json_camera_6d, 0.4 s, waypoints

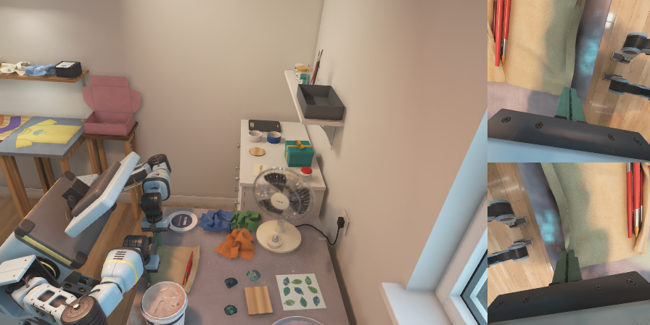R -366 450 1344, 5 78 63, 100 -2 -5, 2. L -367 348 1501, 4 92 39, -100 2 6, 2. Base. Camera 1129, 6 -85 -52
{"right": {"position": [-0.366, 0.450, 1.344], "rotation": [0.022, -0.629, 0.777, 0.999, -0.023, -0.047], "gripper": 0.002}, "left": {"position": [-0.367, 0.348, 1.501], "rotation": [-0.048, 0.392, -0.919, -0.998, 0.018, 0.059], "gripper": 0.002}, "base": [0.000, 0.000, 0.000]}

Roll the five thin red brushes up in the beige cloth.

{"right": {"position": [-0.386, 0.444, 1.341], "rotation": [0.015, -0.632, 0.774, 0.995, -0.066, -0.074], "gripper": 0.003}, "left": {"position": [-0.394, 0.344, 1.500], "rotation": [-0.054, 0.397, -0.916, -0.994, 0.062, 0.085], "gripper": 0.003}, "base": [0.000, 0.000, 0.000]}
